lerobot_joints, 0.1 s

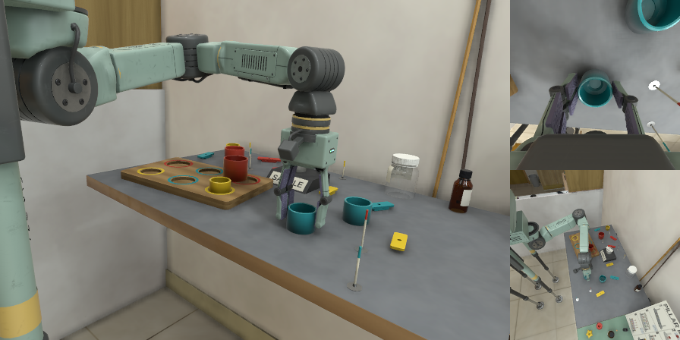R joints -14 99 88 122 81 86 73, 501 -302 32, 1 0 -100, -1 -100 0, 57. Torso joints 598. Base. Camera -43 -545 273, 81 52 -27, 55 -83 6
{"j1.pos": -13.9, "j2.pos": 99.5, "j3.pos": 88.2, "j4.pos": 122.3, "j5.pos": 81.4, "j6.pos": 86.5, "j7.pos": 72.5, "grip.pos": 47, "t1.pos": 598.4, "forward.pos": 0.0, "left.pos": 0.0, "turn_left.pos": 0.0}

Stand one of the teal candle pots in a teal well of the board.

{"j1.pos": -14.0, "j2.pos": 99.5, "j3.pos": 88.3, "j4.pos": 122.4, "j5.pos": 81.4, "j6.pos": 86.4, "j7.pos": 71.7, "grip.pos": 37, "t1.pos": 598.4, "forward.pos": -0.1, "left.pos": 0.1, "turn_left.pos": 0.0}
